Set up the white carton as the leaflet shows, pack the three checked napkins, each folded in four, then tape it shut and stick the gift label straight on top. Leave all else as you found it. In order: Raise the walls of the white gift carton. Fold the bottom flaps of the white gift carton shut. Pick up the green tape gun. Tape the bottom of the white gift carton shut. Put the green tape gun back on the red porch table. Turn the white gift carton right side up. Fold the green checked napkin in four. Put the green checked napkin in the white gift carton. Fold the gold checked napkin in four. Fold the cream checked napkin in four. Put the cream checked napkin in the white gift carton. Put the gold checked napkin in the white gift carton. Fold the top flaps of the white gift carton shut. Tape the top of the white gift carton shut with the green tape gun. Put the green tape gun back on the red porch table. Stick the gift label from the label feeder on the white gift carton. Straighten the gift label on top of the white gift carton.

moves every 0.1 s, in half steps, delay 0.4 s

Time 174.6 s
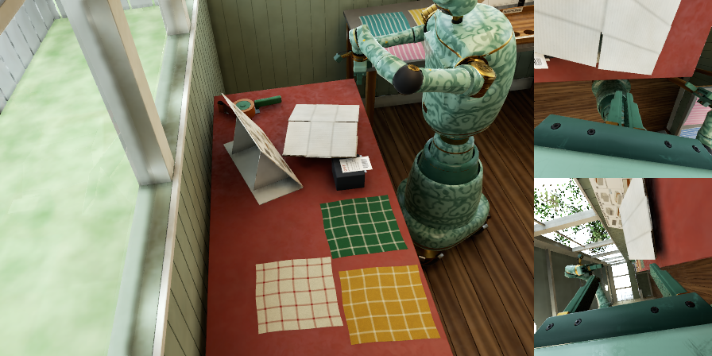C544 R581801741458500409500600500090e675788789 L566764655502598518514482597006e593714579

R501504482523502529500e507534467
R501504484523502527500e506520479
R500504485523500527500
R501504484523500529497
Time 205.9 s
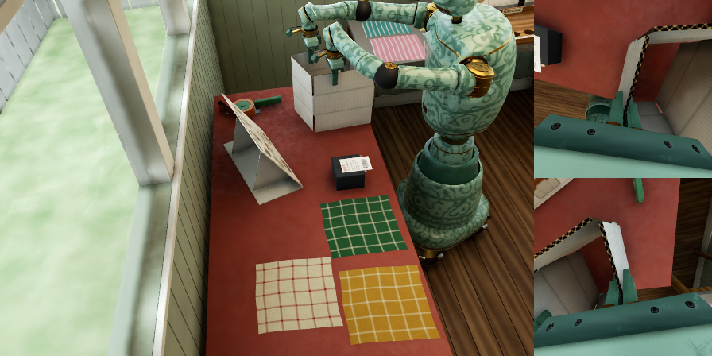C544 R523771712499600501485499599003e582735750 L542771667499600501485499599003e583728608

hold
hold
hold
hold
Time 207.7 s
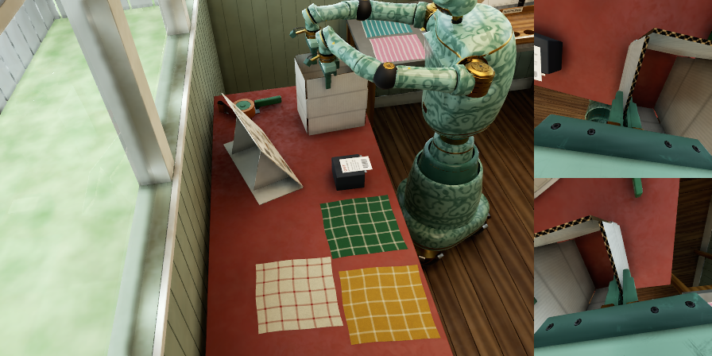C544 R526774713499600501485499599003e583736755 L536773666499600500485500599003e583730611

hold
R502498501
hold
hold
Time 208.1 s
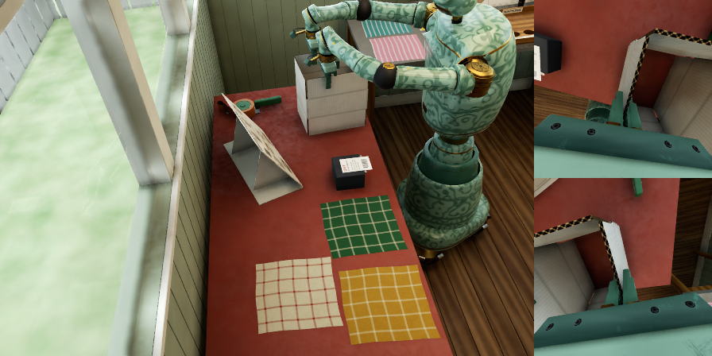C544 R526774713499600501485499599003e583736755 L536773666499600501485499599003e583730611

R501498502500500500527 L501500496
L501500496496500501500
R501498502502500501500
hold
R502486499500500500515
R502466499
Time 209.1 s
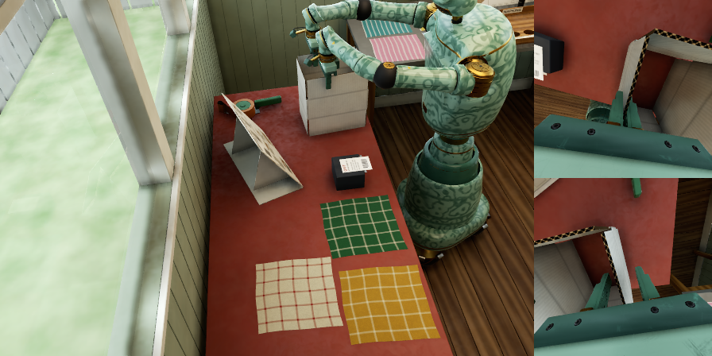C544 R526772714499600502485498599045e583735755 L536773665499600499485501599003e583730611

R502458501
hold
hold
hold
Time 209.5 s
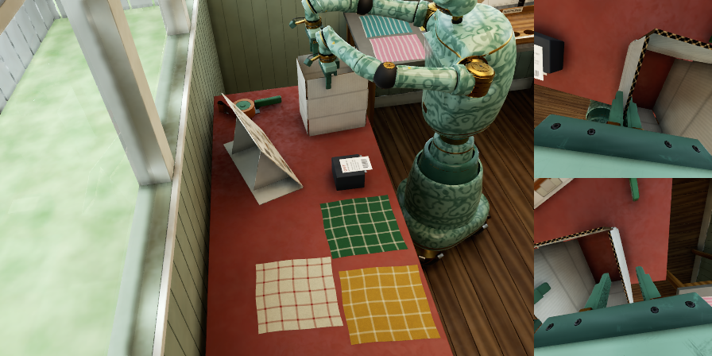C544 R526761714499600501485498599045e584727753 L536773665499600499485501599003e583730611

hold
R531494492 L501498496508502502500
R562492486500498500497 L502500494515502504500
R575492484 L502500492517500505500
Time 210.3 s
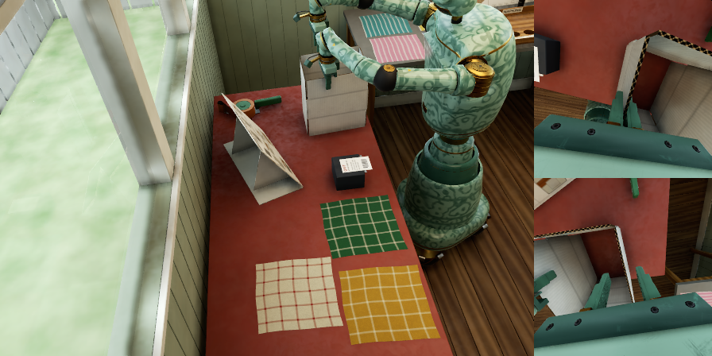C544 R533755712498600502484498599044e586723756 L536773665498600505485495599003e583731607

R576492482 L502500494517498505500
R574498481499500498500 L501500496512498503500
R574504481499500498505 L500500500
R573506483e507498510
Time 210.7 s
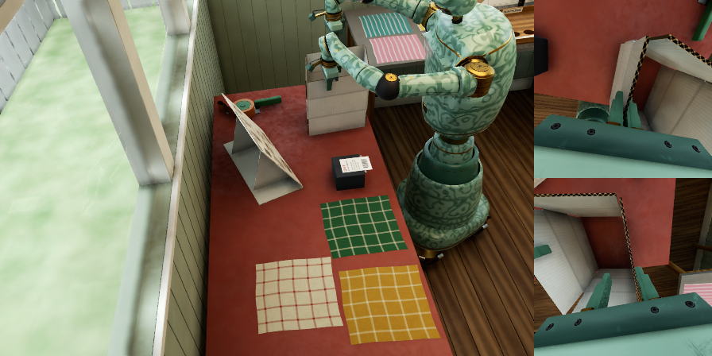C544 R549754709499600501483499599042e590721764 L536774663497599517486483598003e583734599

R576508482501500498503e507496510
R574508479e507488504
R568508480e504488499
R541526487e497510503
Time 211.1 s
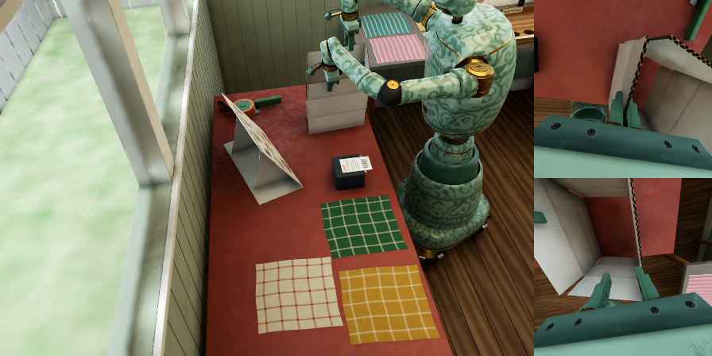C544 R565754705499600500483500598047e594717769 L536774662495597524486476596003e584737594

R512542495e489530501
R498550499 L502498501502500499500
R496548499
R497536497
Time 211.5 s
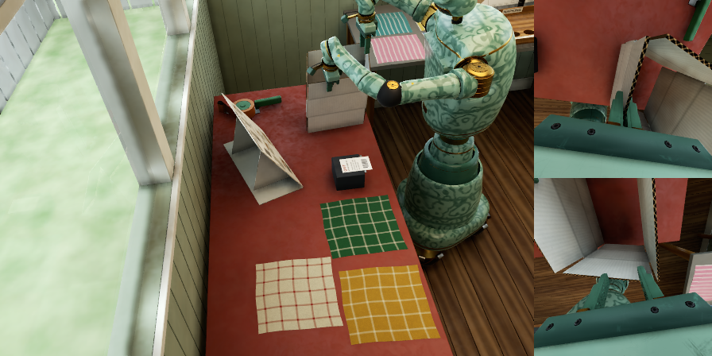C544 R580756700499600501483499598050e595715770 L536774662495597524486475596003e584737594

hold
hold
hold
hold
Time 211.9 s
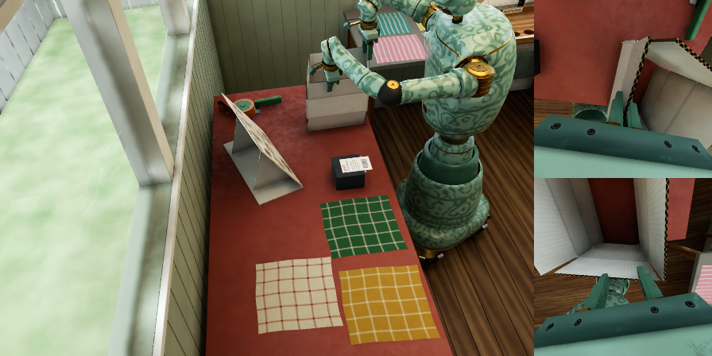C544 R581763700499600499483501599048e594721771 L537774662494597523487477596003e584737594

R497534497
R493538494
R491542493507500498500
R497502497500500500500 L497502497502500501500
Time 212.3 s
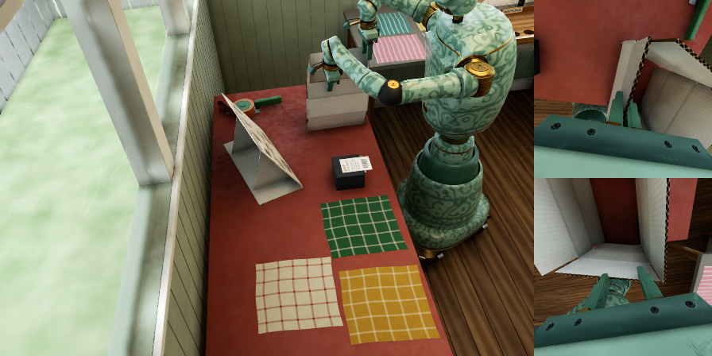C544 R581763700499600498483502598048e594722771 L537774662494597523487476596003e584737594

R499498498
L498500501502498501500
hold
hold
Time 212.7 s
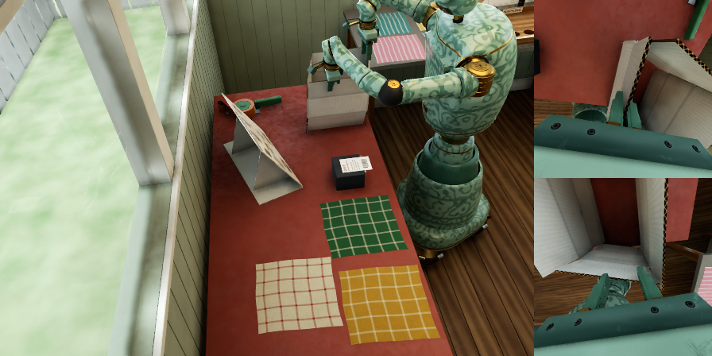C544 R580764700500600497483502598048e593722771 L537774662494597523488476596003e584737594

hold
R500488500
R500472500
R501464498
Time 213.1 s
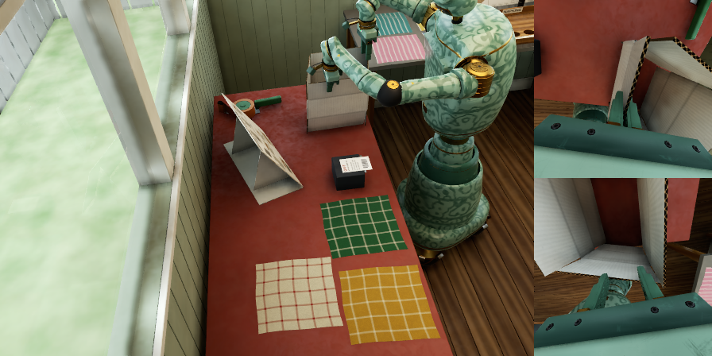C544 R580763700499600496483503598049e594722771 L537774662495597522488477597003e584737594

R502462499
R502476501
hold
hold
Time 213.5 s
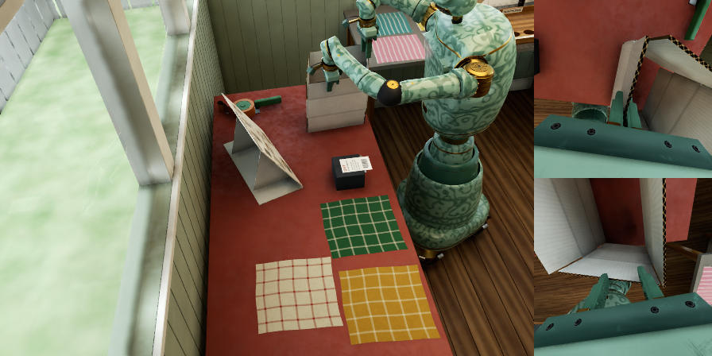C544 R580760700499600497483503598050e595719771 L536774662495597523487476596003e584737594

hold
hold
R506498500499500504510 L498500501496498501500
R511498499500500508520 L493500502492498500500
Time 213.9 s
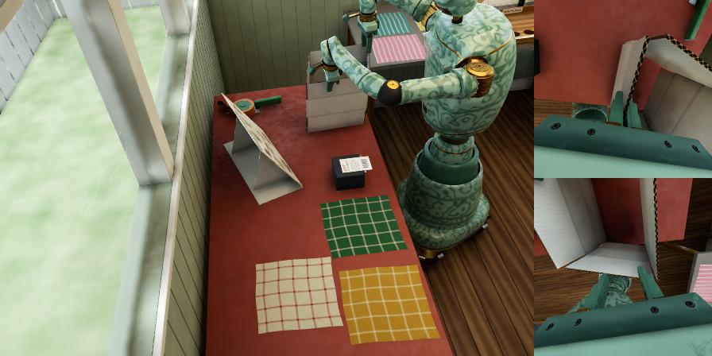C544 R580755700499600497483502598050e596715770 L536774662495597523487476596003e584737594

R513498499499500510500 L491498504489500501500
R513498499499500510510 L491496504489500501500
R513498499499500510500 L491498504489498501500
R513498499499500510510e501502502 L490500506489498501500
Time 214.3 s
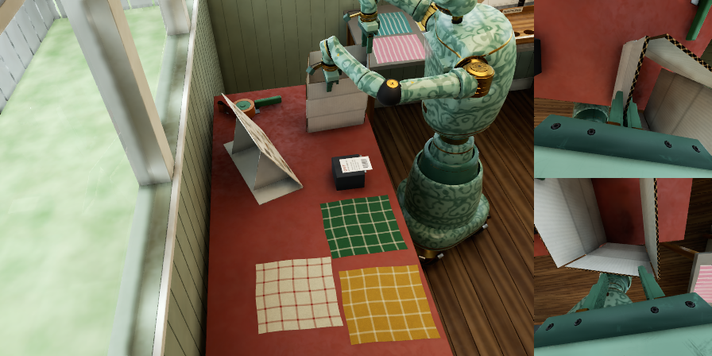C544 R581755700497600497483502598067e596715771 L536774662496598521487479597003e583737595

R511498499499500510500 L491498504489498501500
R513500499499500510510 L489498503489500501500
R513500499499500510500 L491498504489500501500
R511498499499500510500 L493498504489500501500
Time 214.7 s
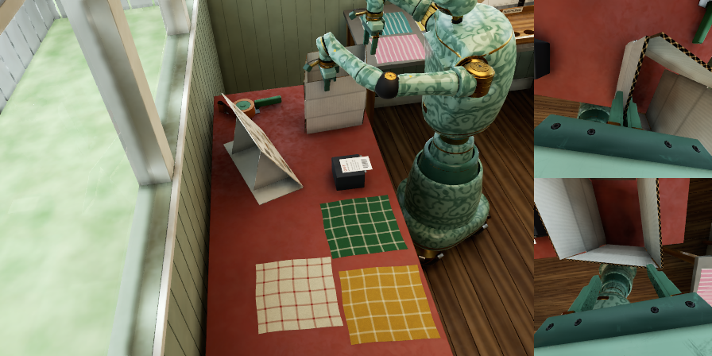C544 R583754700489599497483501598089e597714772 L534774663497599513486487598003e583734602

L495498503
R504498499
L499500498499498502500
hold
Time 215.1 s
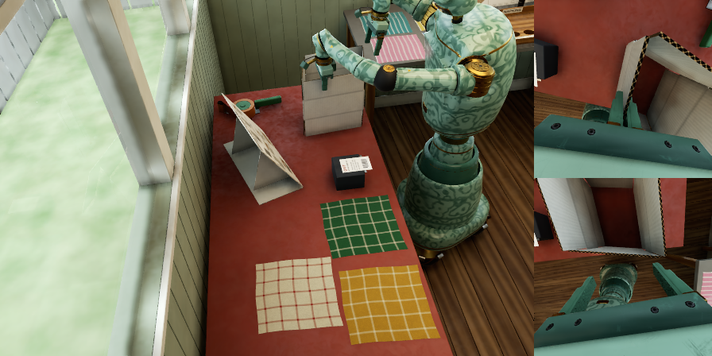C544 R585754699481598496482501598100e598714773 L532773664498600504485495599003e583731609

L500498500
hold
R500504500
R501510498500502500500
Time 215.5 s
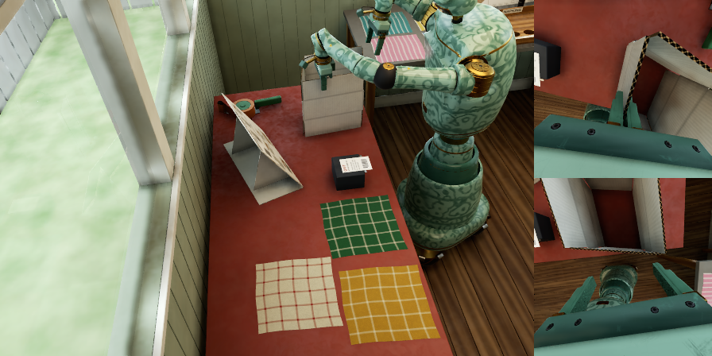C544 R586754699480598496482500598100e598713773 L531773664499600503484497599003e583731612

R502512499
R502510499
R502510501
R502510501502500501500
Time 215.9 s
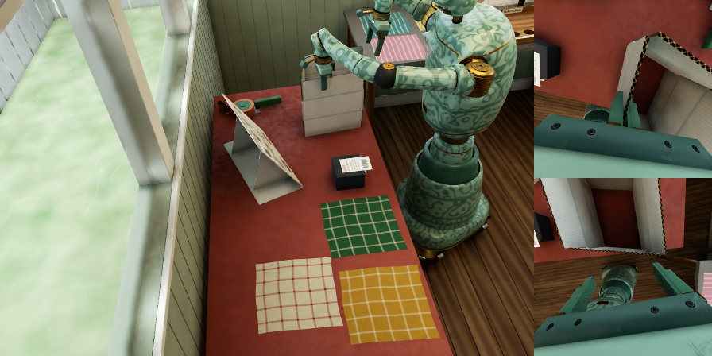C544 R586755699480598496483500598100e598714773 L531773664498600503484497599003e583731612

R501510498
R501510498
R502510499
R502510499
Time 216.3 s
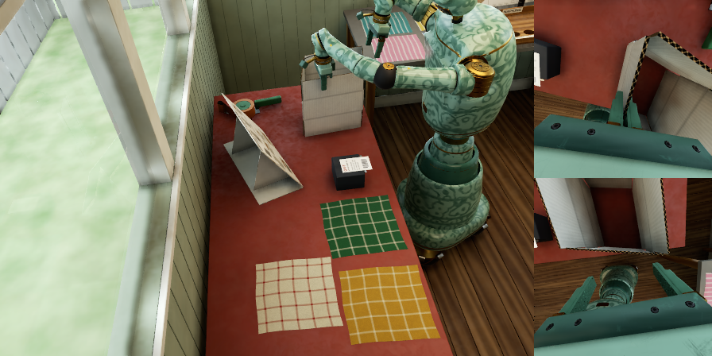C544 R586757699480598496483500599100e597715773 L531773664498600503484497599003e583731612

R502510499500502500500
R500510500
R500510500
R502512499
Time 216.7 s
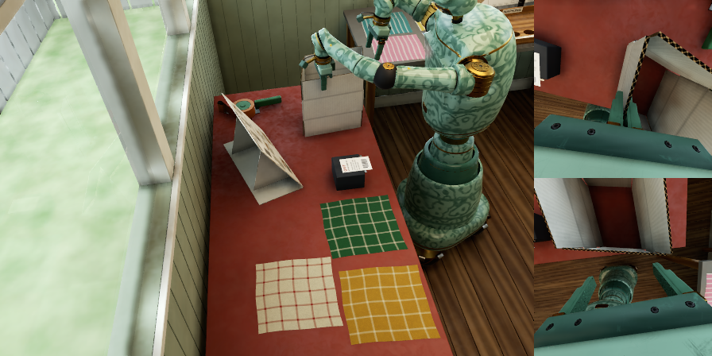C544 R586760699480598497483500599100e596716772 L531773664498600503484497599003e583731612

R502512499
R502510499
R502510501
R500510500
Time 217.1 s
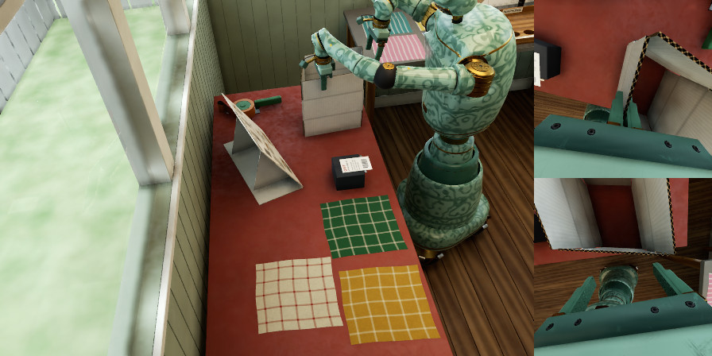C544 R586762699480598497484500599100e596717772 L531773664498600503484497599003e583731612

R501510498
R502510499500502500500
R502510499
R502510499
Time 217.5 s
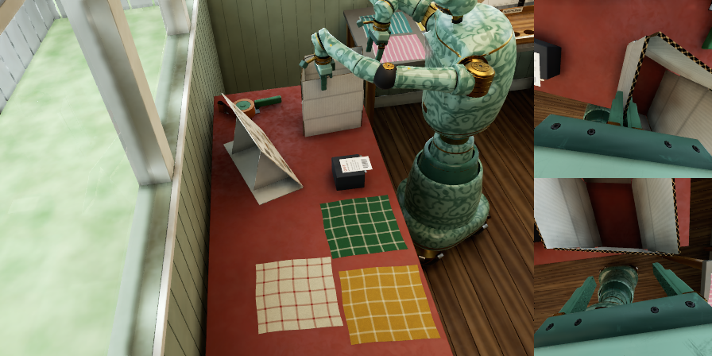C544 R586765699480598497484500599100e595719772 L531773664498600503484497599003e583731612

R500508500
R500502500e497508497
hold
hold
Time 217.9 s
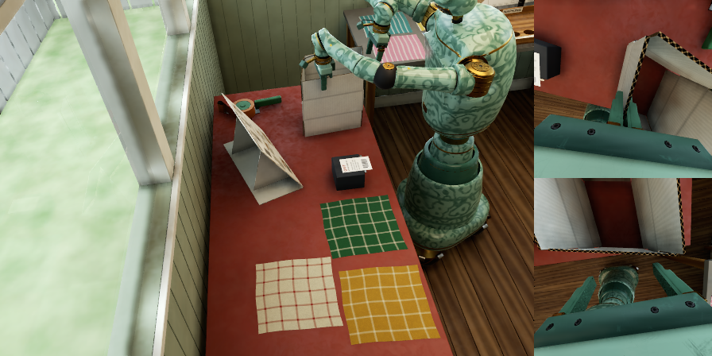C544 R586767698480598497485500599100e595720772 L531773664498600503484497599003e583731612

hold
R500500500
R494500498
R490500499 L500500500499500502500
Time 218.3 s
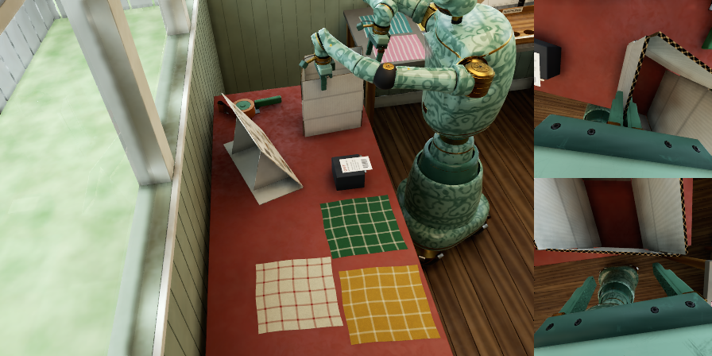C544 R586768698480598497485500599100e594722772 L531773664498600503484497599003e583731612

R490500499
R490500499
R490500497
R490498497
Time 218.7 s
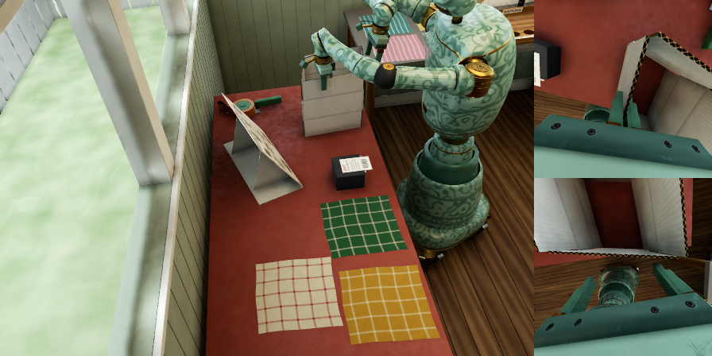C544 R585768698480598497485500599100e594722772 L531773664498600503484497599003e583731612

R490498499
R490500499499500502500
R488500499
R488498497
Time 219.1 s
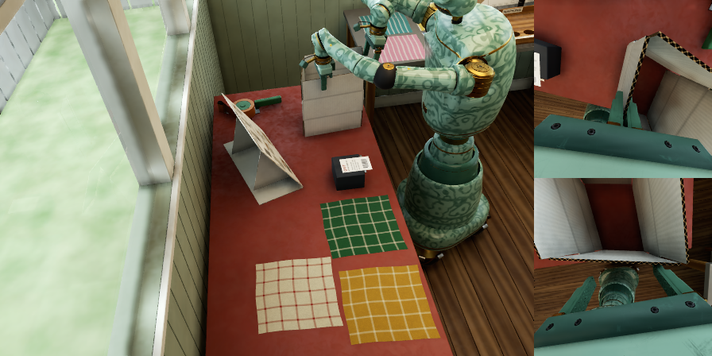C544 R583768698480598497485500599100e593723771 L531773664498600502484497599003e583731612

R490498497
R490500497
R490500499
R490500499
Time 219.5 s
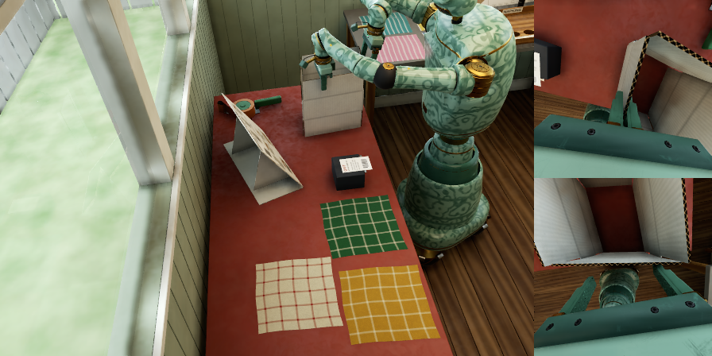C544 R580768698479598497485500599100e593723771 L531773664498600502484497599003e583731612

R490498497
R490498497
R490500497
R490500497
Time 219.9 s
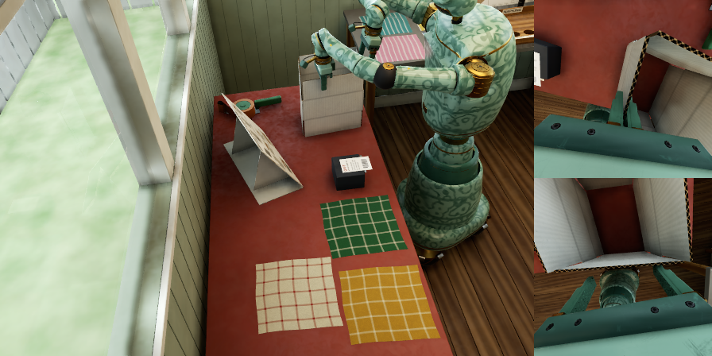C544 R578768697479598497485500599100e593724771 L531773664498600502484497599003e583731612

R490498499
R490498499
R490500497
R490500497
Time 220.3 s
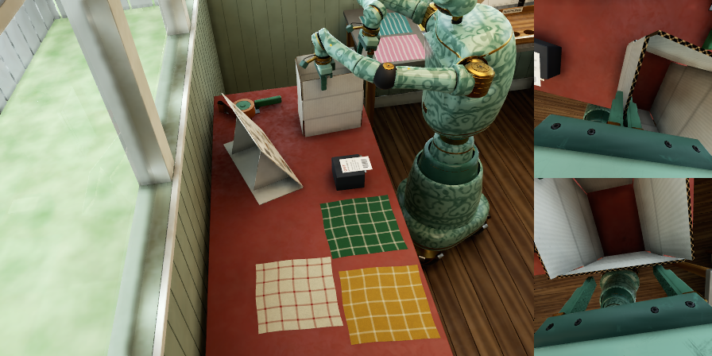C544 R575769697479598497485500599100e592724770 L531773664498600502484497599003e583731612

R490500497
R490500499
R490500499e495512495
R488500497
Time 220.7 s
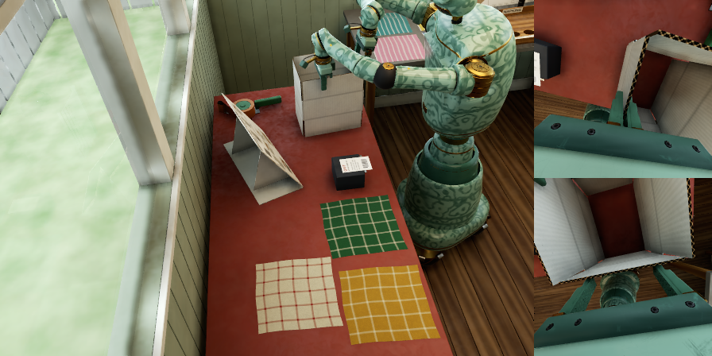C544 R573769696479598497485500599100e592725769 L531773664498600502484497599003e583731612

R488502497
R488502499
R490500499
R490500499
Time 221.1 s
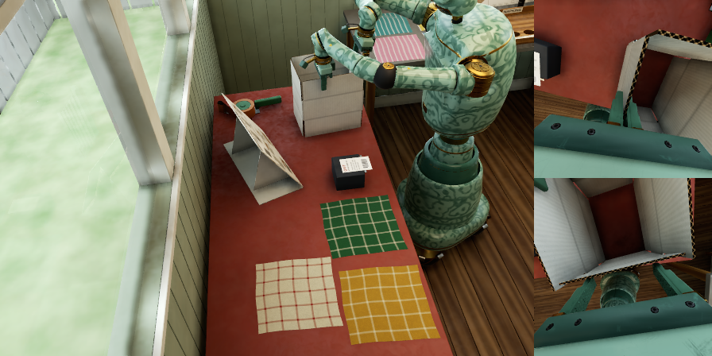C544 R571769696479598497485500599100e591726769 L531773664498600502484497599003e583731612

R488500499
R488502499
R488504499
R490506499
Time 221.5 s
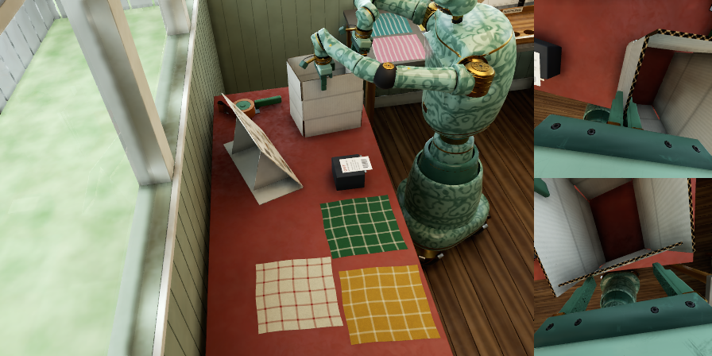C544 R568769696480598497485500599100e590728768 L531773664498600502484497599003e583731612

R490506499
R490506499
R488506499
R488506499
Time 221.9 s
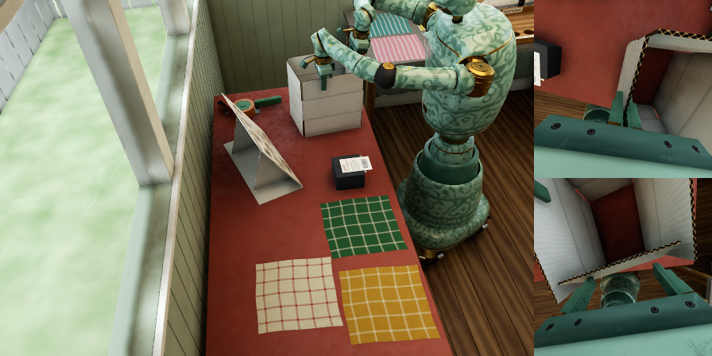C544 R566770695480598497484500599100e590729767 L531773664498600502484497599003e583731612

R490506499
R490506499
R489506501
hold
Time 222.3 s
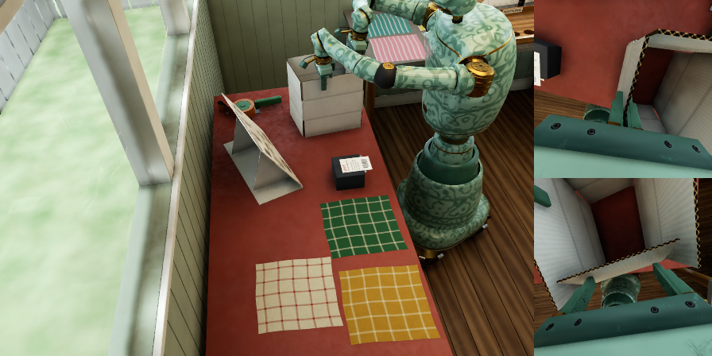C544 R564771695480598496484500599100e589730767 L531773664498600502484497599003e583731612

R502498501500500500500 L500498500499500502500
R504498501
L502498501
hold
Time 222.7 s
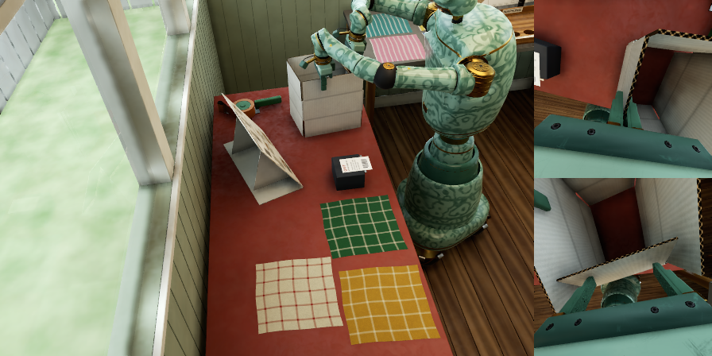C544 R562772694480598496484500599100e589731766 L531773664498600503484497599003e583731612

hold
hold
R499502502501502502500
R498504501501504502500
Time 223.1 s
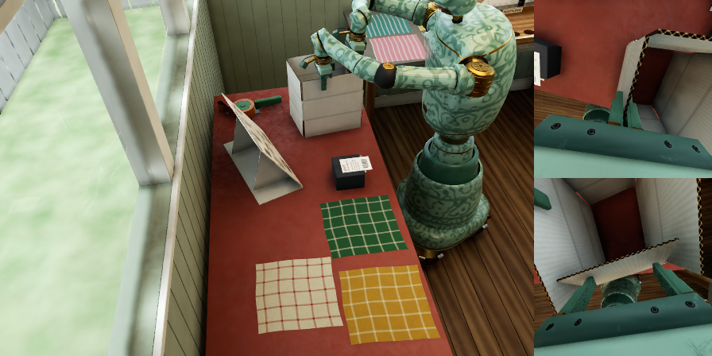C544 R562772694480598496484501599100e589731766 L531773664498600502483497599003e583731612

R494508500502504501500
R492510500
R489512501
R489512501504502501500
R491514502
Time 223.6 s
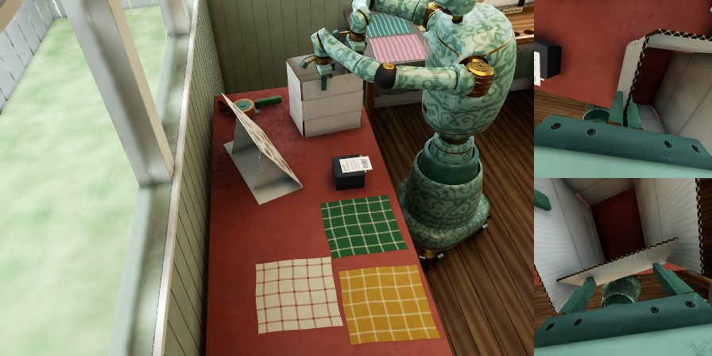C544 R562772694479598496484501599100e589731766 L531773663498600502483497599003e583731612

R492514500504504501500
R489516501
R489516501
R502498501500500500500 L500500500499500502500
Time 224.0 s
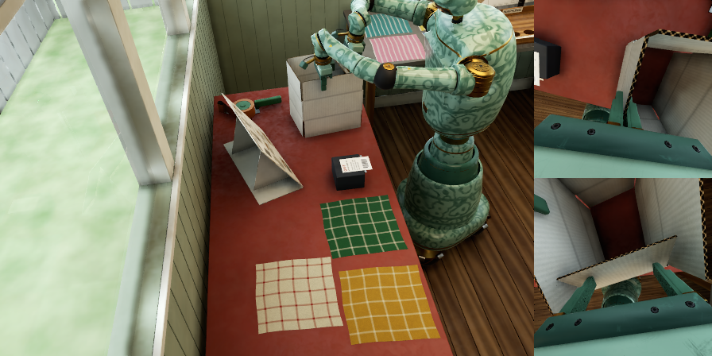C544 R560773694479598496485501599100e588732766 L531773663498600503483497598003e583731612

R506494502502502501500
hold
hold
hold
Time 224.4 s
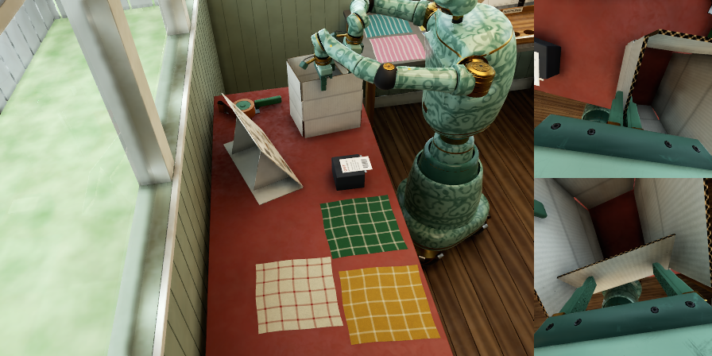C544 R559775694479598496485501599099e588733765 L531773663498600503482497598003e583731611

hold
R499502502
R498506501502502499500
R498510501
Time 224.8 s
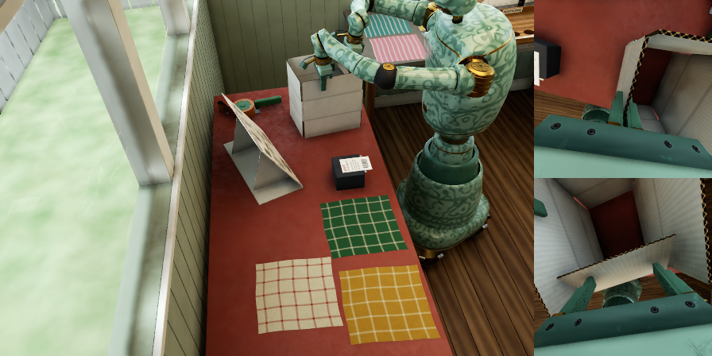C544 R559774694479598497486500599100e588732766 L531773663498600503482496598003e583731611

R498512501
R499516502504500499500
R499518502
R498520501
R496520501
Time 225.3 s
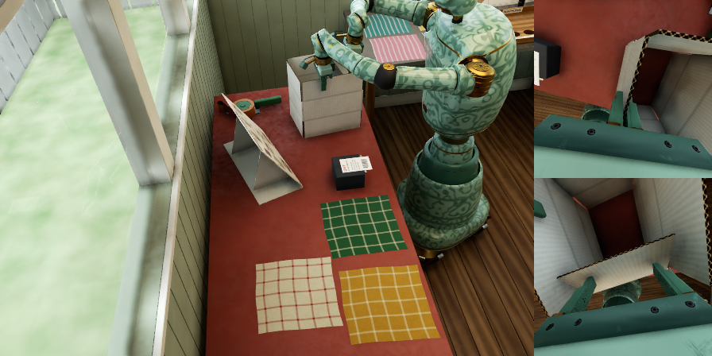C544 R559774694479598497486500599100e588733765 L531773663498600503482496598003e583731611

R496518501
R496518501
R504498501500500500500 L500498500499500502500
R506494502502500501500
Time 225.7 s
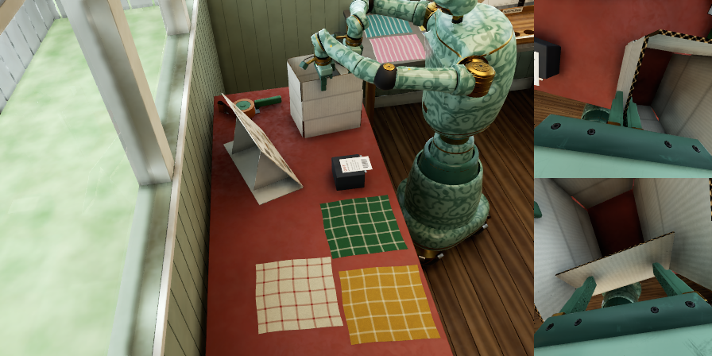C544 R558776694479598497486500599100e588734765 L531773663498600504482496598003e583731611

R504498501
R502502501502500499500
hold
hold
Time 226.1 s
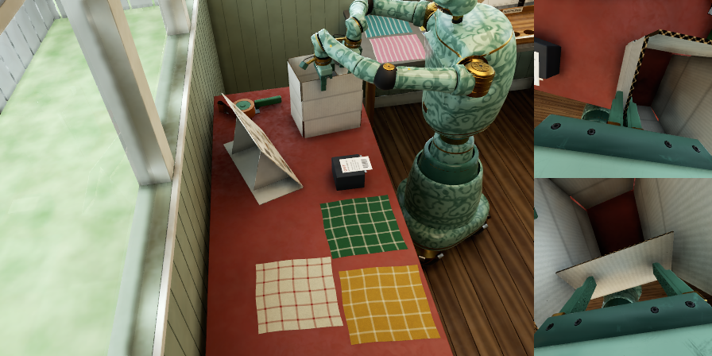C544 R558777694479598496486501599100e588735765 L531773663498600503482496598003e583731611

R502504501504500501500
R502508501
R498510499502500499500
R496512501
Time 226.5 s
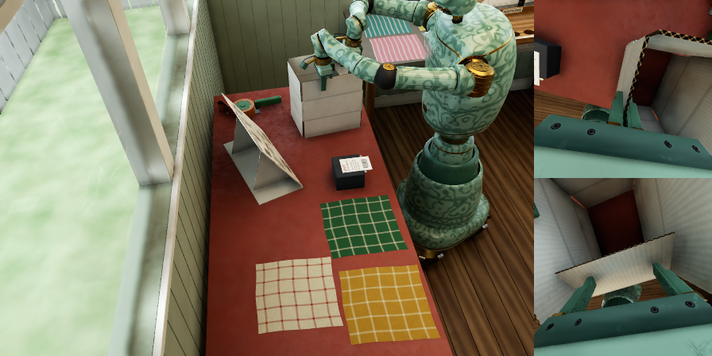C544 R558777694479598497486500599100e588734765 L531773663498600503482496598003e583731611

R496512501
R496514501
R496514501
R496514501
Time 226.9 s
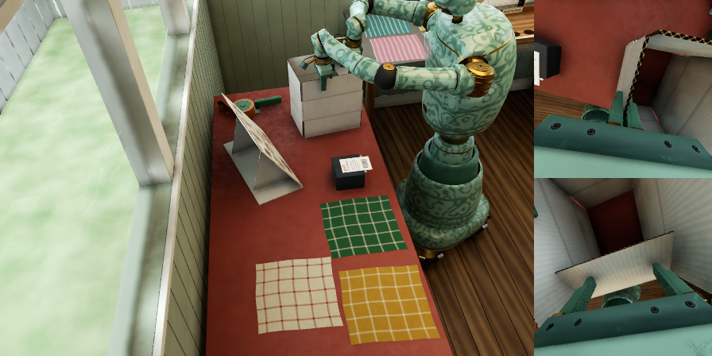C544 R558778694479598497486500599100e588735765 L531773663498600503482496598003e583731611

R496514501502500501500
R496514501500500500500
R494514500
R494514500
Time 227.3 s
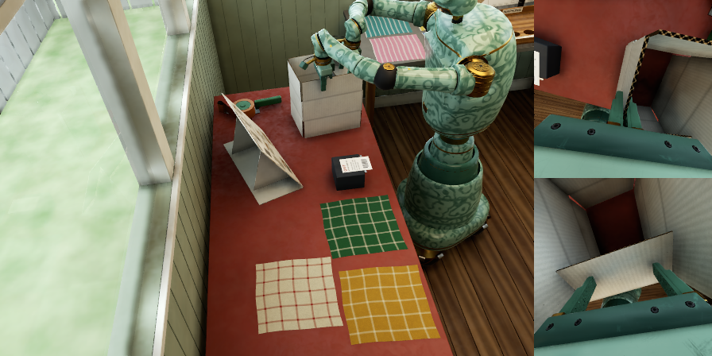C544 R557780694480598497486500599100e587736765 L531773663498600503481496598003e583731611

R494514498
R494514498
R494514500500500500500
R494514500
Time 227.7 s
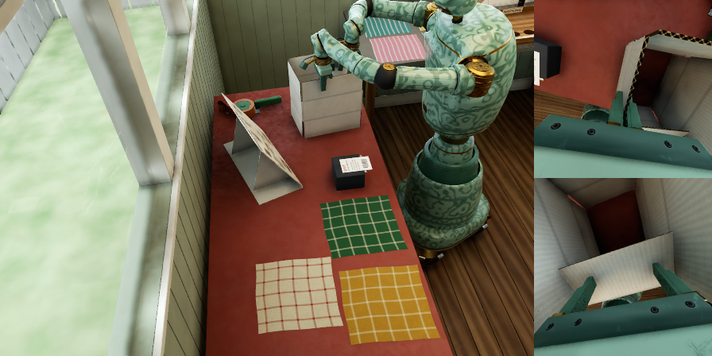C544 R556782694480598496485501599100e587738765 L531773663498600503481496598003e583731611

R492516500
hold
R500498500500500500500 L500500500499500502500
hold
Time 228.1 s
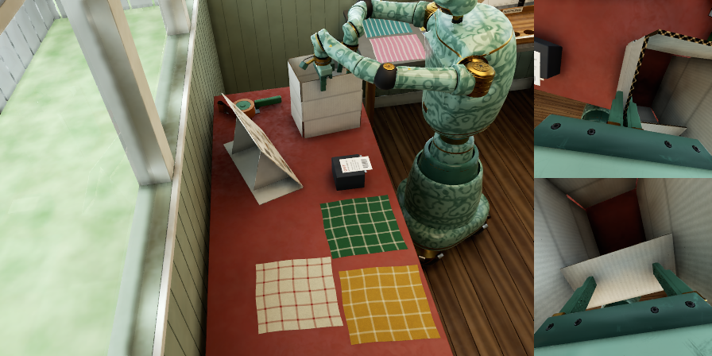C544 R555783693480598495485502599100e587740765 L531773663498600503481497598003e583731611

hold
hold
hold
hold
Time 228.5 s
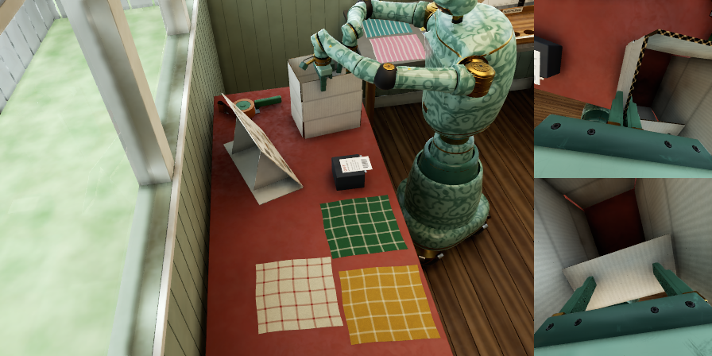C544 R554784693481598496485501599100e587740764 L530774662498600503480497598003e583731611

R502506501500498500500
R502510501
R502512501500498500500
R502512501500496500500
R502514501
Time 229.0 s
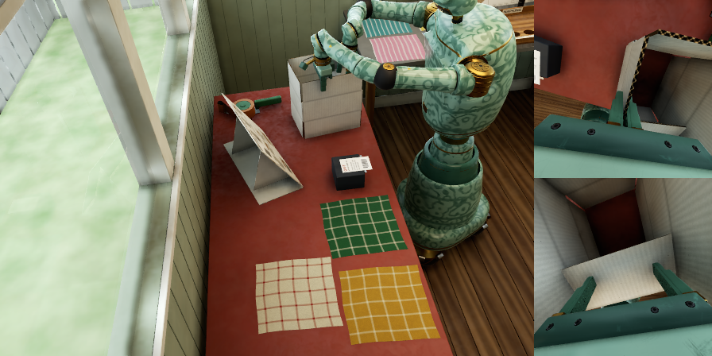C544 R554784693481598496485501599100e587740764 L530774662498600503480497598003e583731611

R504514501498496499500
R504514501
R504516501500498500500
R504516501
